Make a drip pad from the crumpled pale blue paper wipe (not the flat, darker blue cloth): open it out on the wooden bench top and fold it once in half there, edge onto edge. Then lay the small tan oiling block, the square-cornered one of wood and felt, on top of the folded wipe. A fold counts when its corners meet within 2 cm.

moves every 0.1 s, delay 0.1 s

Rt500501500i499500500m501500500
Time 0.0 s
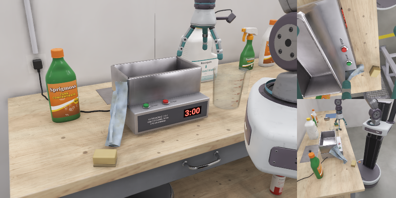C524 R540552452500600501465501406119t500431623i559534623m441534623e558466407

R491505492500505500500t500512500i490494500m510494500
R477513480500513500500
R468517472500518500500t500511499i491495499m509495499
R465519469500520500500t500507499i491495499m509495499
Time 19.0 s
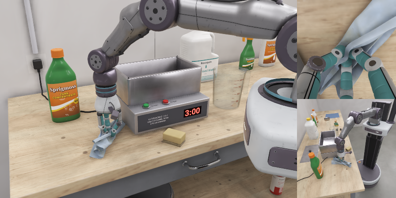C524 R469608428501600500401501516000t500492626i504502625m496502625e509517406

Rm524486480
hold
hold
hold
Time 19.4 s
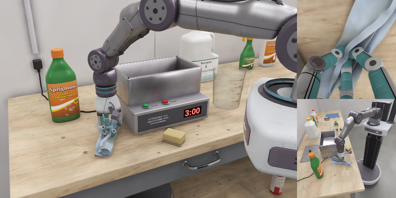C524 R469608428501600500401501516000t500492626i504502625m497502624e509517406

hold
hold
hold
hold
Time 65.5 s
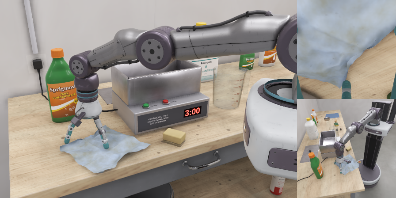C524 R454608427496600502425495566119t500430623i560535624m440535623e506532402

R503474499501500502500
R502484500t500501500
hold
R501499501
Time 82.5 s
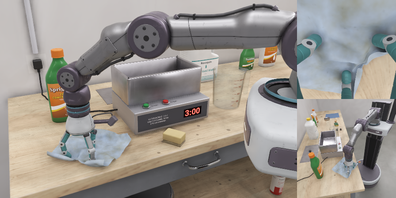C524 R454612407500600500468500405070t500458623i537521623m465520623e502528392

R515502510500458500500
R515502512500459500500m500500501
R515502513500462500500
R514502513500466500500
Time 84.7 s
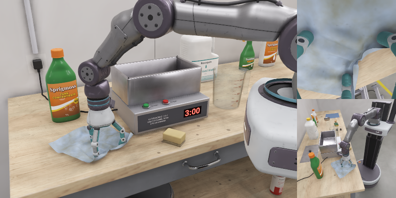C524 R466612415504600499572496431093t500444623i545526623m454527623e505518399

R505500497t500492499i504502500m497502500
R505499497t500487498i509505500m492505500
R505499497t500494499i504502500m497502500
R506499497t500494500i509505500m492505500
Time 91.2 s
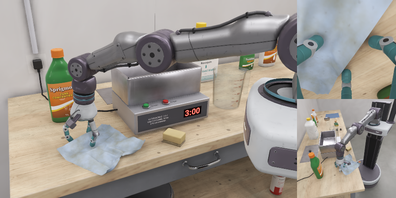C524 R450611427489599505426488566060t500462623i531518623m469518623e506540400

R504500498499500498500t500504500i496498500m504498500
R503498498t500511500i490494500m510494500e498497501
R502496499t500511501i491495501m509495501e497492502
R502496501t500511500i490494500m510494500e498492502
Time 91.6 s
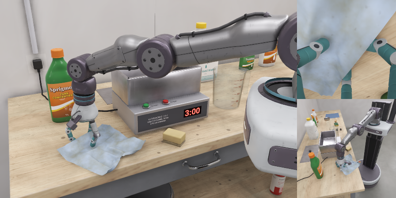C524 R451611425492600504425492566040t500473623i523513623m477513623e506540400

R501496501t500511500i490494500m510494500e499494501
R501496501t500506498i493496497m507496497
Rt500504500i497498500m503498500
R502497500t500504500i496498500m504498500
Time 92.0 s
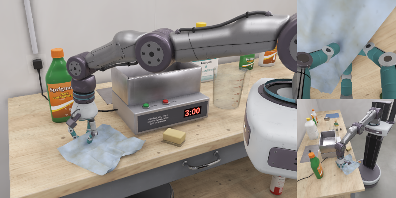C524 R451610425492600504425492566017t500484622i513507622m487507622e506538400

Rt500503501i498499501m502499501
Rt500504500i497498500m503498500
Rt500504500i496498500m504498500
Rt500505500
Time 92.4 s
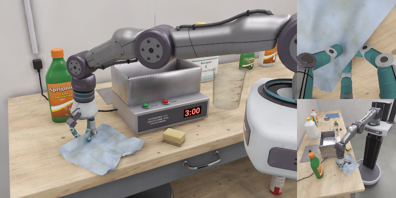C524 R451610425492600504425492566011t500488623i511506623m489506623e506537400

Rt500504500i496498500m504498500
Rt500504500i496498500m504498500
Rt500505500i496498500m504498500
Ri496498500m504498500
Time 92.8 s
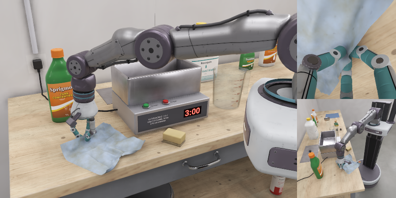C524 R451610425492600504425492566002t500493623i507504623m493504623e506537400

Rt500506500i495497500m505497500
Rt500507499i494496499m506497499
Rt500503498i492495501m508495501
Rt500510495i488493496m512493496
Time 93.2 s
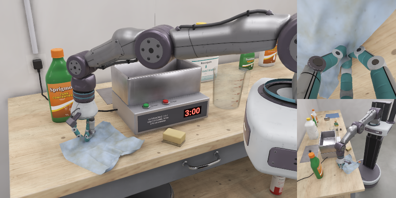C524 R451610425492600504425492566001t500494626i506504626m494504626e506537400

Rt500518490i481489486m519489486
Rt500524486i476486477m525486477
Rt500524485i475485476m526485476
hold
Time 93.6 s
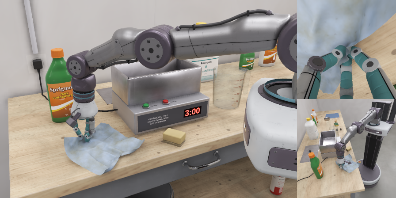C524 R451610425492600504425492566000t500493625i504503626m495503626e506537400

Ri475486478m525486478
hold
hold
Ri476486479
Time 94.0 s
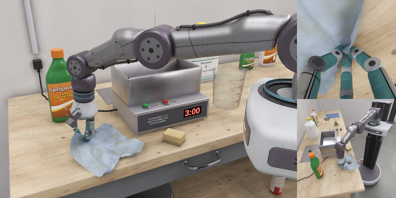C524 R451610425492600504425492566000t500493625i504502625m496503625e506537400

hold
hold
hold
hold
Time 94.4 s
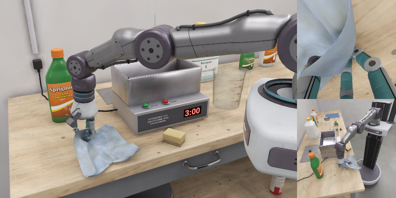C524 R451610425492600504425492566000t500493625i504502625m495503625e506537400

hold
hold
hold
hold
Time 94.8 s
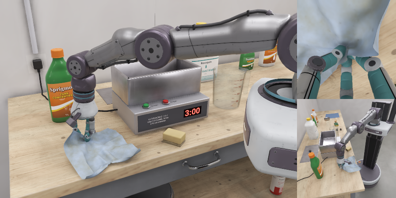C524 R451610425492600504425492566000t500493625i504502625m495503625e506537400

hold
hold
hold
hold
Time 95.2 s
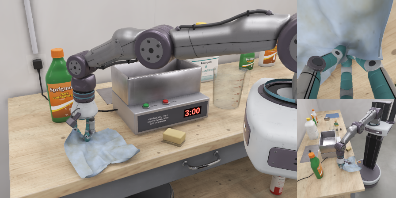C524 R451610425492600504425492566000t500493625i504502625m496503625e506537400

hold
hold
hold
hold
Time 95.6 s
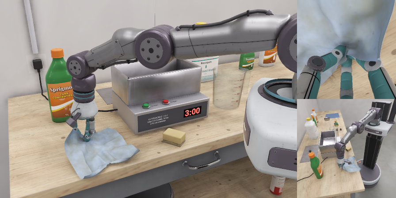C524 R451610425492600504425492566000t500493625i504502625m496503625e506537400

hold
hold
hold
hold
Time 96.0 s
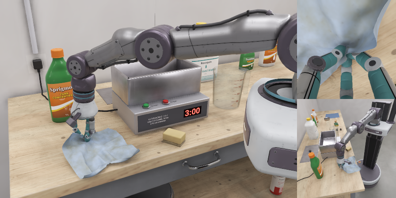C524 R451610425492600504425492566000t500493626i504502625m496502625e506537400

hold
Rm524486480
hold
hold
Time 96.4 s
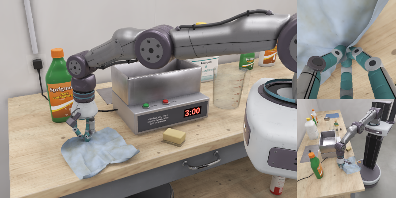C524 R451610425492600504425492566000t500493626i504502625m496502625e506537400

Rt500525485
hold
hold
hold
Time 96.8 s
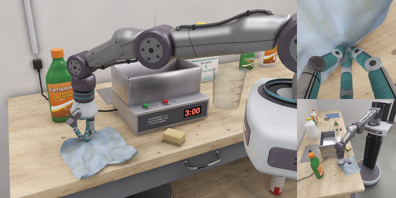C524 R451610425492600504425492566000t500493626i504502625m496502624e506537400

hold
hold
hold
hold
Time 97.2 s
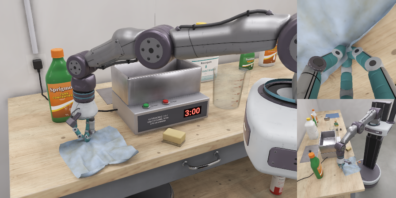C524 R451610425492600504425492566000t500493626i504502625m496502624e506537400

hold
hold
hold
hold
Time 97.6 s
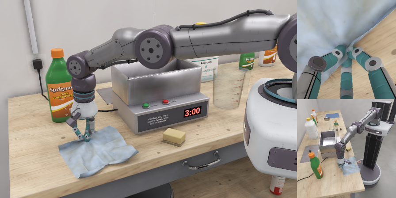C524 R451610425492600504425492566000t500493626i504502625m496502624e506537400

hold
hold
hold
hold
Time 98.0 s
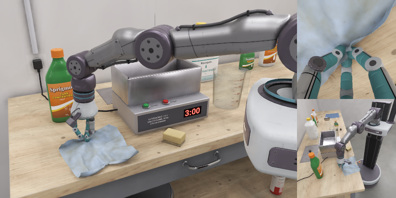C524 R451610425492600504425492566000t500493626i504502625m496502624e506537400

hold
hold
hold
hold
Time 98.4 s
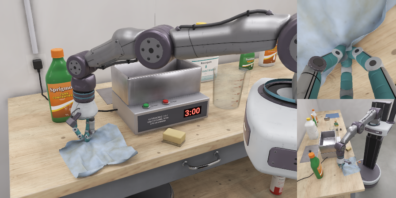C524 R451610425492600504425492566000t500493626i504502625m496502624e506537400

hold
hold
hold
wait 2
R500499501500499501500
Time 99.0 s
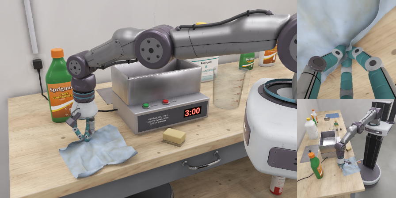C524 R451610425492600504425492566000t500493626i504502625m496502624e506537400

R495498506502494504500
R490498512505489507500
R488497515506488509500
R487497516507489509500
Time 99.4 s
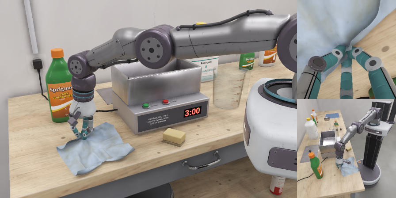C524 R447609429485599507420483557000t500493626i504502625m496502624e506537401

R486497516507490509500
R487497515507492509500
R492498510
R498499504501499502500
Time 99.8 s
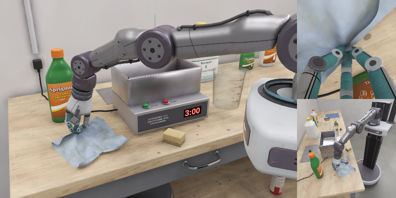C524 R441608435471595515416468544000t500493626i504502625m496502624e507539402

hold
hold
hold
R502490500501500503500
R503481499502500505500
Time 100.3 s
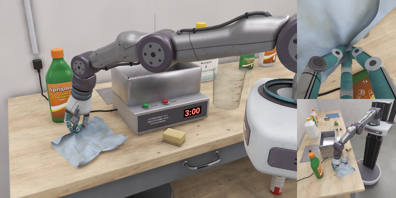C524 R441608436471594515416467544000t500493626i504502625m496502624e506534402

R507476495502501504500
R510475493500501501500
R512476490499500500500
R514479488500500502500
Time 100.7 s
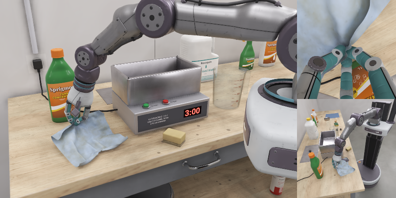C524 R443598433467593517418463544000t500493626i504502625m496502624e507514401

R517482486501501504500
R520485483501501505500
R521489481501500505500
R522494481501500504500
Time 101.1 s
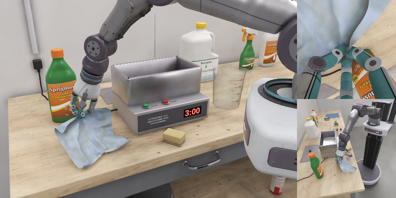C524 R449591428461590519421457544000t500493626i504502625m496502624e510501399

R522498481500500504500
R522502480500500505500
R522506480500500504500
R521509481499500503500
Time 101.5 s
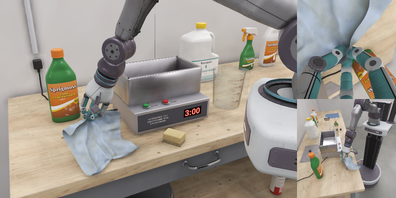C524 R457590419455587520424451543000t500493626i504502625m496502624e513493395

R516509487499500502500
R508504494
hold
hold
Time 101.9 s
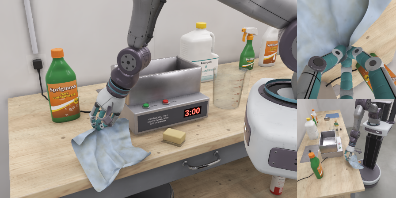C524 R464593413452586520426449543000t500493626i504502625m496502624e512492394

R501500501
hold
hold
R501500501
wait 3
R499491504501497499500
R497481507503495498500
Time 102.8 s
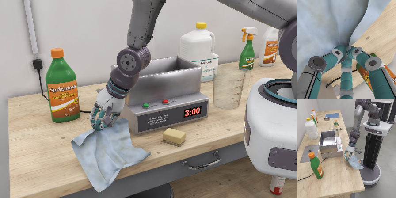C524 R463593413453586520425449543000t500493626i504502625m496502624e512492394

R496477508503494497500
R496477508503493497500
R497478507504493497500
R499479506503494498500
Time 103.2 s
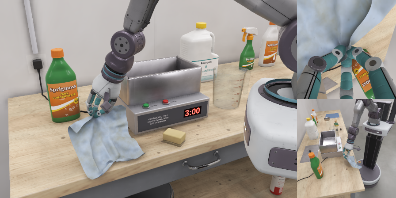C524 R461582416455587520419451531000t500493626i504502625m496502624e516485393

R500480504503494498500
R501481503503494498500
R502481503503494498500
R502483503503494498500
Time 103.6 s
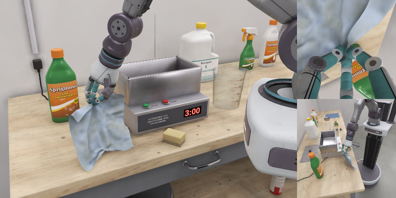C524 R461575418456588520415452523000t500493626i504502625m496502624e519481392

R502489502
R501496502
hold
hold
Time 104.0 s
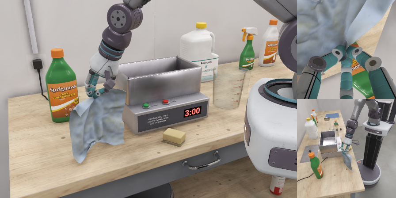C524 R461571418456588520414453519000t500493626i504502625m496502624e521479392

hold
hold
hold
R502507499501500501500
R503514499501500503500
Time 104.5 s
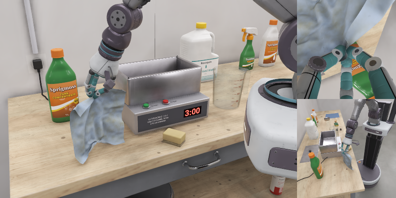C524 R461571418456588520414453519000t500493626i504502625m496502624e521479392

R503517499501500504500
R503516499502500504500
R503516498502499504500
R503517498501500504500
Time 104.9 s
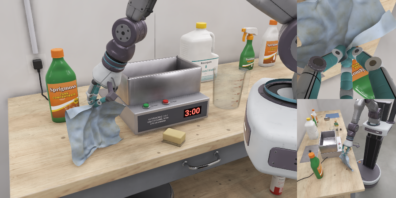C524 R462578418452585521416448518000t500493626i504502625m496502624e519482393

R503517499501500504500
R503516499501500503500
R503509500501500502500
R502502500
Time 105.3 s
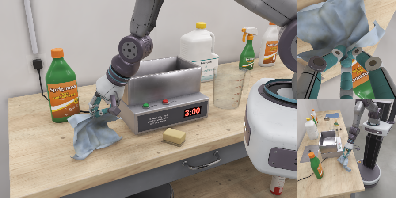C524 R462586417448582523419444516000t500493626i504502625m496502624e515488394

hold
hold
hold
R501500501
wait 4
R499488501496500490500
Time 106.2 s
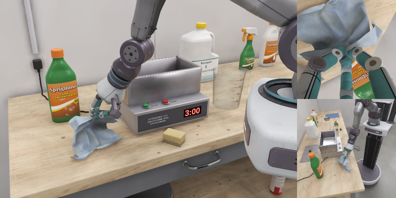C524 R462586417447582523419443516000t500493626i504502625m496502624e515488394

R498477502492500481500
R498471503492500480500
R499472503493499483500
R500476504495495484500
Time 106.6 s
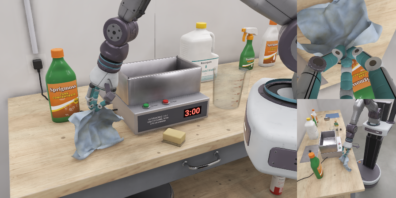C524 R462579417465592515410462520000t500493626i504502625m496502624e517484393

R500481506497489485500
R501489507499483488500
R503495508501478492500
R504498509502475494500
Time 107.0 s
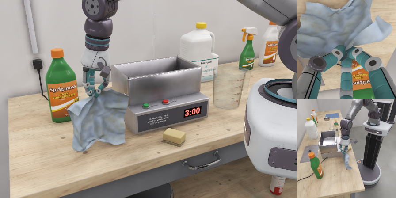C524 R462570419485599507401485502000t500493626i504502625m496502624e516487395

R503499510502475495500
R503499509501475495500
R502499509501475495500
R502498509501475496500
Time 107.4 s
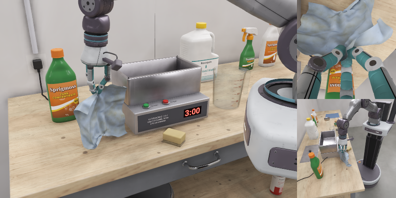C524 R462570422490599505405492470000t500493626i504502625m497502624e515490397

R503498509500475496500
R503498509500475496500
R502499509499475496500
R502499508499475496500
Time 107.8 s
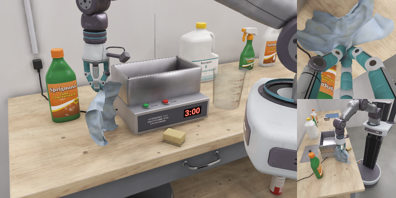C524 R463569426496600502426498433000t500493626i504502625m497502624e513495400

R503499508499477497500
R503499505499486498500
R502499502500495499500
R501499500500499500500
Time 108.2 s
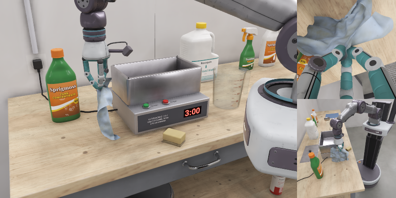C524 R464569429500600500446500416000t500493626i504502625m497502624e513498402

hold
hold
hold
hold
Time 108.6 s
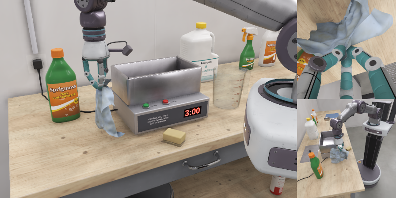C524 R464569429500600500446500416000t500493626i504502625m497502624e513498402

hold
hold
hold
hold
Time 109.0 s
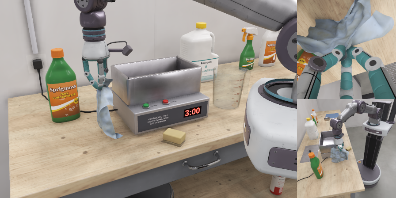C524 R464569429500600500446500416000t500493626i504502625m497502624e513498402

hold
hold
hold
R498514497
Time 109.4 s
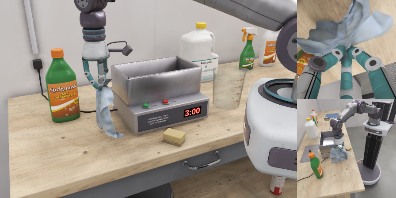C524 R464569429500600500446500416000t500493626i504502625m497502624e513498402

R494528493
R491531490
R489528488501500501500
R488526486501500502500
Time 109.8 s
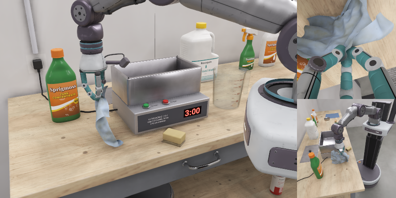C524 R460580425500600500446500416000t500493626i504502625m497502624e509507401

R487524485501500502500
R486524484501500502500
R486524485501500503500
R486523485501500504500
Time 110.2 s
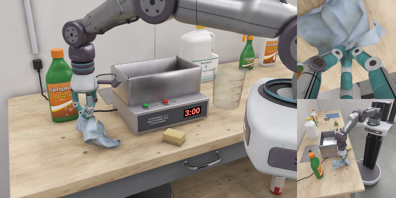C524 R454591419497600501446500416000t500493626i504502625m497502624e505516397

R487522485501500504500
R487522486501500504500
R487521486501500504500
R488519486501500504500
